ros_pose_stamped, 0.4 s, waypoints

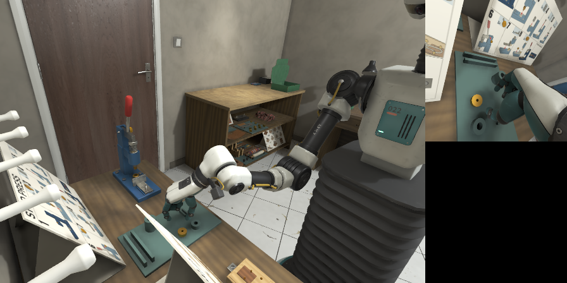R 594 -310 57, 1 -7 -100, 88 -47 4, 25, tips 15 19 124, 15 74 125, 6 43 74, -10 41 66, -21 39 60. Base. Camera 845 147 559, -56 -71 -42, -80 60 7
pose: {position: {x: 0.5944, y: -0.3098, z: 0.0567}, orientation: {x: 0.858, y: 0.512, z: -0.013, w: 0.032}}
gripper: {position: 0.0246}
thumb: {thumb_x: 0.0149, thumb_y: 0.0193, thumb_z: 0.1242}
index: {index_x: 0.0154, index_y: 0.0744, index_z: 0.1251}
middle: {middle_x: 0.0064, middle_y: 0.0435, middle_z: 0.0739}
ring: {ring_x: -0.0096, ring_y: 0.0405, ring_z: 0.0662}
little: {little_x: -0.0208, little_y: 0.0392, little_z: 0.0600}
base: {forward: 0.0000, left: 0.0000, turn_left: 0.000}

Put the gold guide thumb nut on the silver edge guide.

pose: {position: {x: 0.5988, y: -0.2808, z: 0.0536}, orientation: {x: 0.828, y: 0.555, z: -0.059, w: 0.042}}
gripper: {position: 0.0247}
thumb: {thumb_x: 0.0151, thumb_y: 0.0197, thumb_z: 0.1242}
index: {index_x: 0.0154, index_y: 0.0746, index_z: 0.1251}
ring: {ring_x: -0.0096, ring_y: 0.0405, ring_z: 0.0667}
little: {little_x: -0.0206, little_y: 0.0392, little_z: 0.0601}
